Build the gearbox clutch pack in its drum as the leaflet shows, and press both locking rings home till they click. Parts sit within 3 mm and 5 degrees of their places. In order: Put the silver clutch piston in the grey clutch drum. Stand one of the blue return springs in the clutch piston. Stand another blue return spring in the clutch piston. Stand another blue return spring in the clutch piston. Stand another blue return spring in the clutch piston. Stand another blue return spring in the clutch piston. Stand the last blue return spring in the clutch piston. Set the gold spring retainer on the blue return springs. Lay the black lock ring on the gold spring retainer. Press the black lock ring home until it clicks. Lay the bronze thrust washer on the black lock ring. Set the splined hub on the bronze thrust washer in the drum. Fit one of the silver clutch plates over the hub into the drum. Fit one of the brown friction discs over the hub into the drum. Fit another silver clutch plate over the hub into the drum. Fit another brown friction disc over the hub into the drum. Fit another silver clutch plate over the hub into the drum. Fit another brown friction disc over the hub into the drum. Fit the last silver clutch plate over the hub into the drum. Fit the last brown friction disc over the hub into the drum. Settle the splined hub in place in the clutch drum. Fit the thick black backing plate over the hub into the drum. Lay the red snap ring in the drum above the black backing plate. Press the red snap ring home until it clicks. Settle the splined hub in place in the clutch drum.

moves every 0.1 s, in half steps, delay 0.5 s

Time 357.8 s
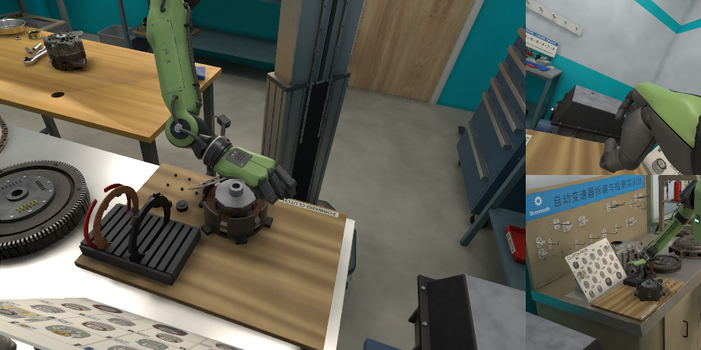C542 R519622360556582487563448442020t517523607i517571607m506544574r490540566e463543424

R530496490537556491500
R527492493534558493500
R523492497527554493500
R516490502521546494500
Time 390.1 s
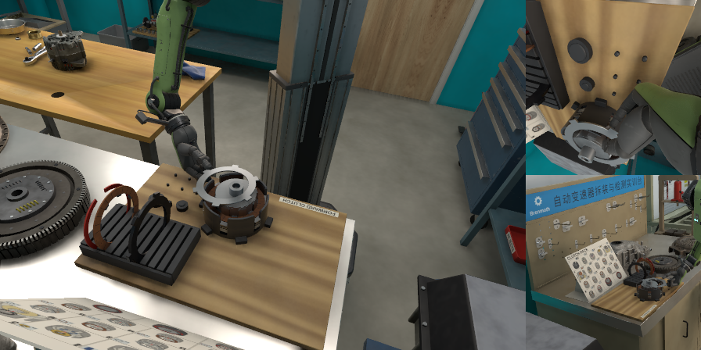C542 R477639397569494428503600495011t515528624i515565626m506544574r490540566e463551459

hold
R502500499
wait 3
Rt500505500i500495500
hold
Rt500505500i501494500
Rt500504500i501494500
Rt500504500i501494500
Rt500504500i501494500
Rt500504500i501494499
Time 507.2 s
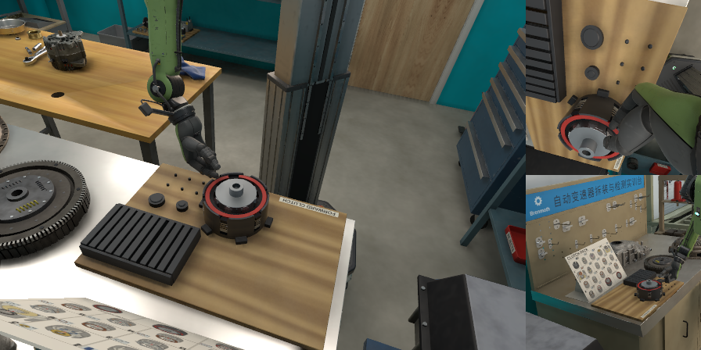C542 R482633393574518435489598514005t515532624i515561626m507543574r490540565e459532448

R500496500499498498500
R495482504497490493500
R489466509495482487500
R485456511494478485500
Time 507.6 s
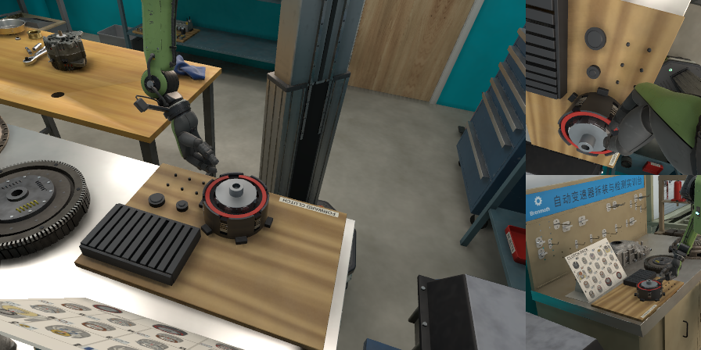C542 R481631394577518438488598514005t515532624i515561626m507543574r490540565e458529447

R485454511494478485500
R490470508496486491500
R497488503
hold
hold
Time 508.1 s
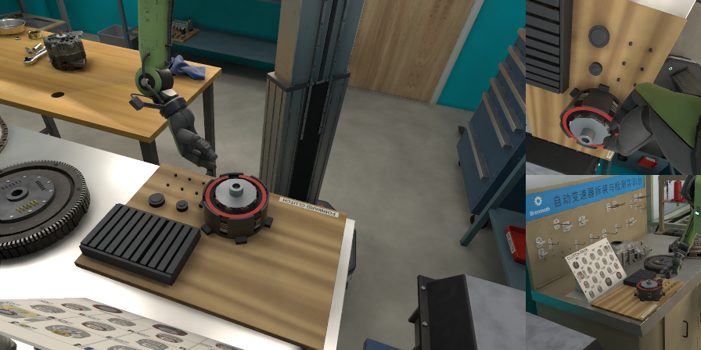C542 R480627395581513443492599511005t515532624i515561626m507543574r490540565e457528445

hold
hold
R506500500512512487500t500492500i499508500
R513498501526526474500t500484500i499516500
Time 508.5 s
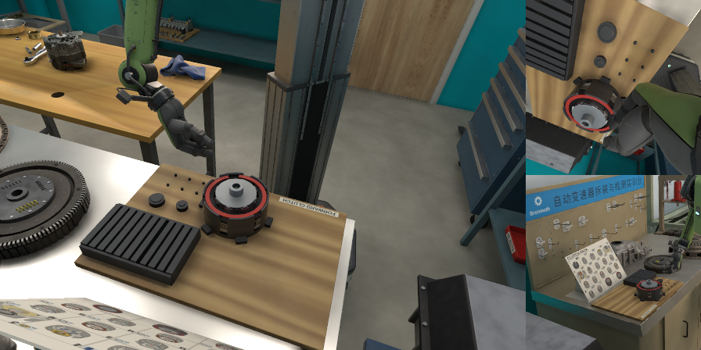C542 R478620397587506452498600508005t515532624i515561626m507543574r490540565e456525442

R519498499536534468500t501477500i500523500
R524496495542534465500t500474500i500526500
R529496492546534466500t500473499i500526499
R534500488550534469500t500478498i500521498
R538504482552534470500
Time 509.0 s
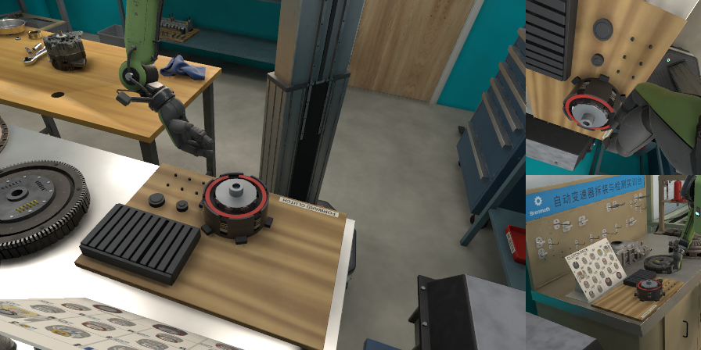C542 R479620397585503447505599514010t515529625i515565626m507543574r490540565e456526443

R543508478552532474500
R546512475551532477500
R548512469551534481500
R547512468551536483500
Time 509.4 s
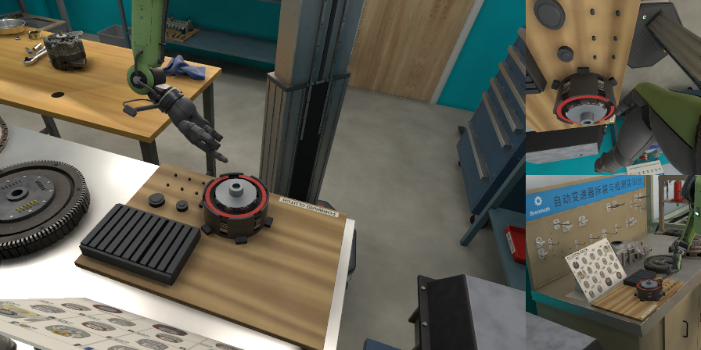C542 R484620394567506426538582542064t515493624i515602625m507543574r490540565e457527444

R547510468550536486500
R545510467549536487500
R542508465546538485500
R540506466546542485500
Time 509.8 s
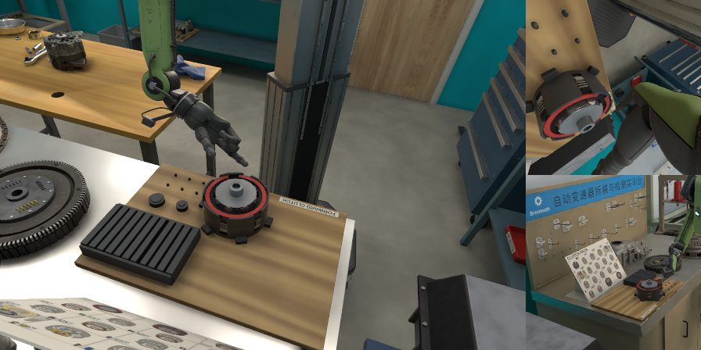C542 R492622389552522418560558554071t515488623i515604624m507543574r490540565e457527442

R538502467545544484500
R538500467543546483500
R538498465542548481500
R533498465539550480500
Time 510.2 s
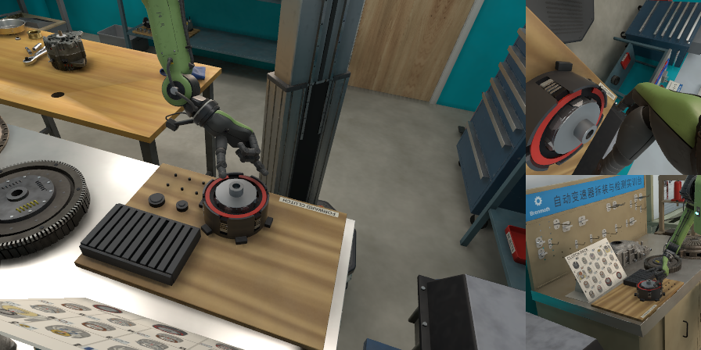C542 R501626382534548419580531551071t515488623i515604624m507543574r490540565e457527437

R529498466539552480500
R529496471539552480500
R526494474537554480500
R525494477535554481500
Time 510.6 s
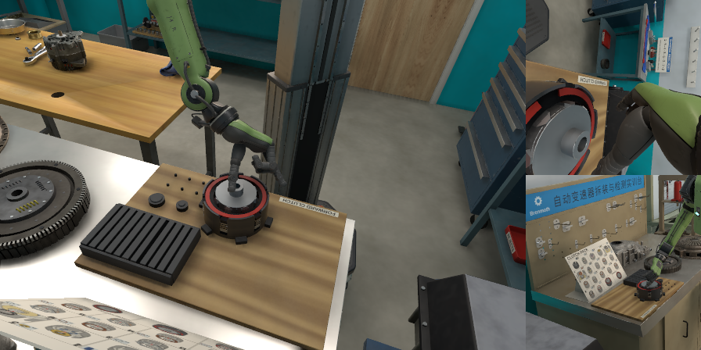C542 R508627375516569430596507528071t515488623i515604624m507543574r490540566e458528433

R524494479535556481500
R523494482534558482500
R521494483527558482500
R513496490517540489500
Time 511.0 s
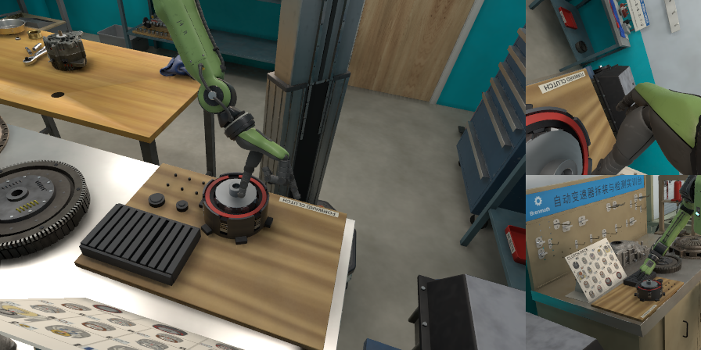C542 R514627369504586449599490490071t515488623i515604624m507543574r490540566e459531430

R507498497508520494500
R504500500503508497500
R504502498503508497500
R506500498504510498500
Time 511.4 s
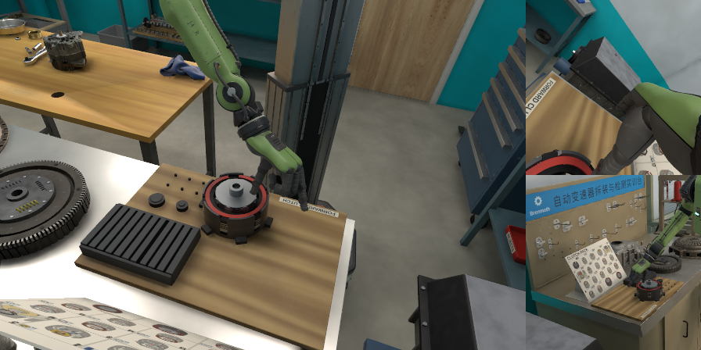C542 R519626365499596472584485447071t515488623i515604624m507543574r490540566e460533429

R507498497506514498500
R509498496508522494500
R511498495511530491500
R515496494515544489500
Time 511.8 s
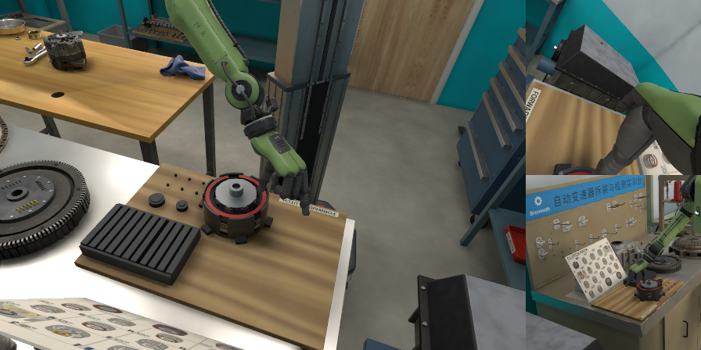C542 R520626365500598478573485433071t515488623i515604624m507543574r490540566e462536430

R518496492517558489500
R523494493517566489500
R524492495517566489500
R520492496513558490500
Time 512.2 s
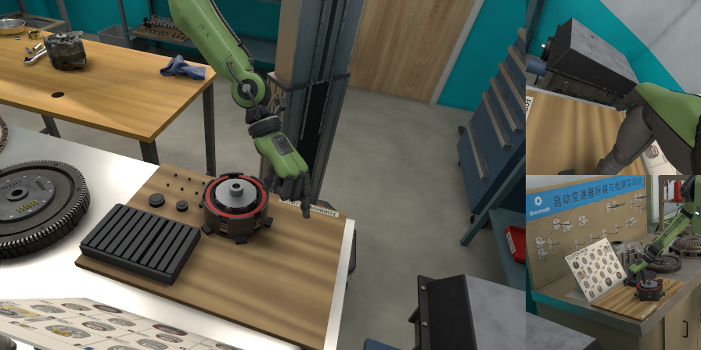C542 R522626364501598483563486424071t515488623i515604624m507543574r490540566e462537431

R516494496512548493500
R509498496507530495500
hold
R498500501
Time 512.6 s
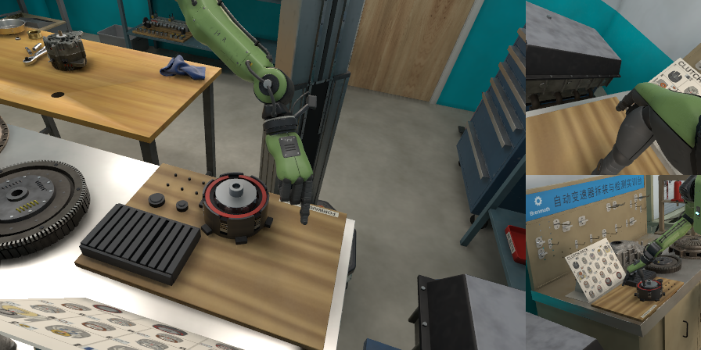C542 R526625363504600494524493403071t515488623i515604624m507543574r490540566e467545434

hold
hold
hold
hold
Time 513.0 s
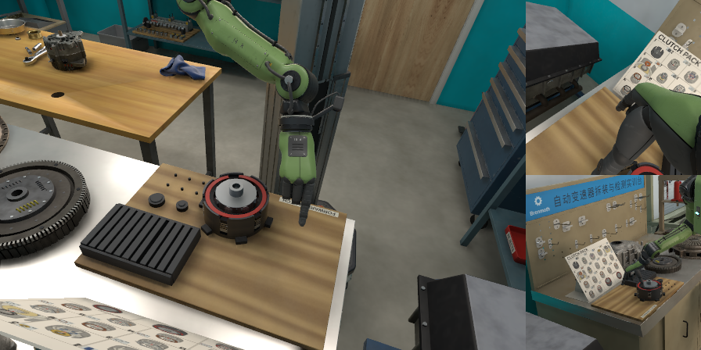C542 R529624363509600499494499400071t515488623i515604624m507543574r490540566e474554437

B500500499
B500500491
B500500476
B500500458
R498500501 B500500444
R496500502 B500500436
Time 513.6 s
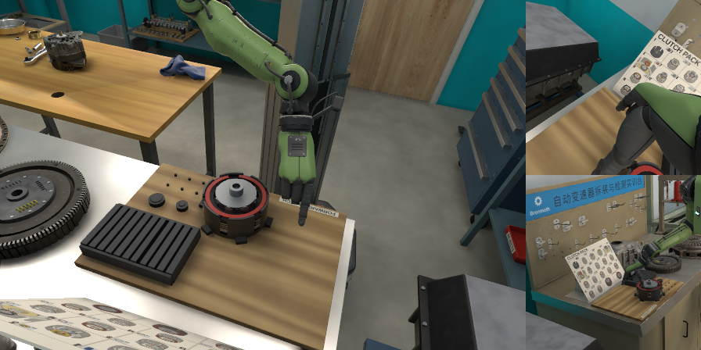C542 R529624363508600499495499400071t515488623i515604624m507543574r490540566e474554437

B500500435
B500500440
B500500450
B500500465
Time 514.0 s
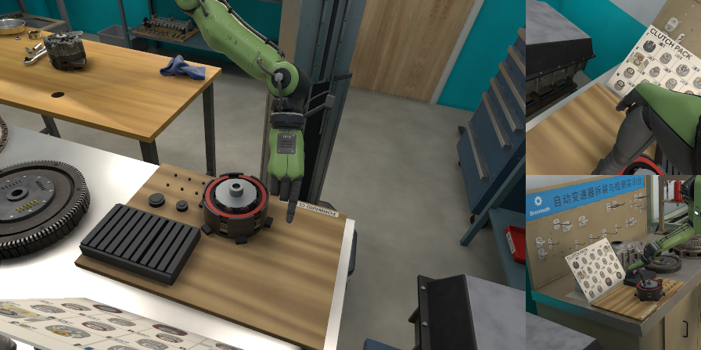C542 R519624366508600498487499401071t515488623i515604624m507543574r490540566e470554447

B500500483
R503500497
hold
hold
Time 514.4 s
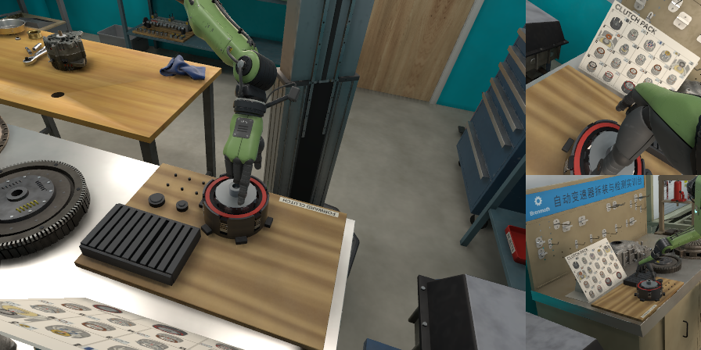C542 R501624375508600497470499405071t515488623i515604624m507543574r490540566e466553460

hold
hold
hold
hold
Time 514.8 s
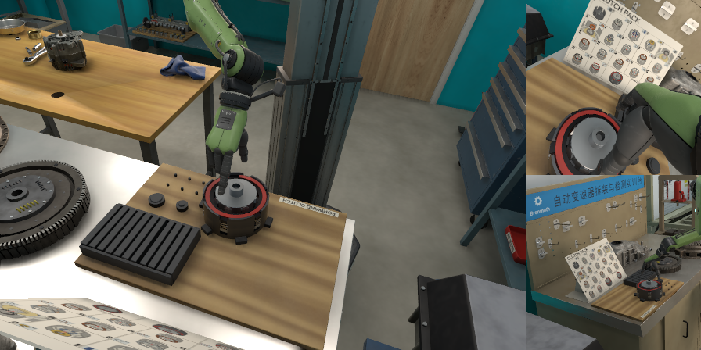C542 R494624380508600496464499407071t515488623i515604624m507543574r490540566e465553467

hold
hold
hold
hold
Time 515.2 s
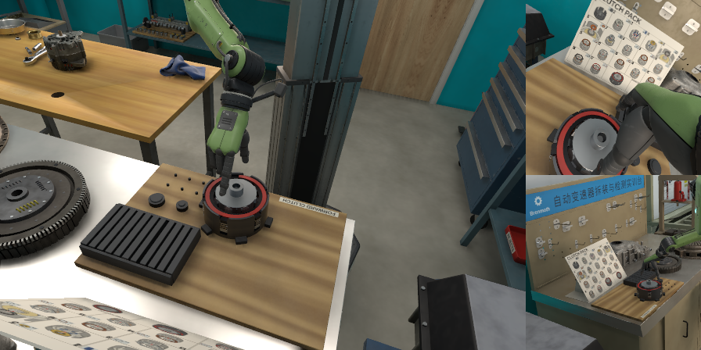C542 R494624379508600496464499407071t515488623i515604624m507543574r490540566e465554467

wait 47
R504526499500496500500
R506552498500492500500
R506554498500492500500
R503540497500494500500
R502530499500496500500
R502522499500496500500
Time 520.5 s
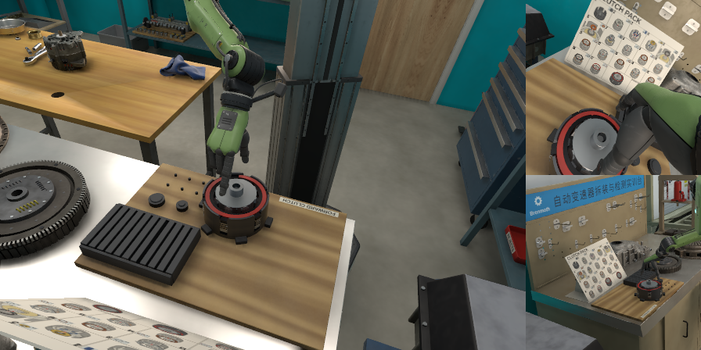C542 R495626379508600496465499406071t515488623i515604624m507543574r490540566e466555467

R500518500
R500518500
R498524501501498502500
R494528500i502502499
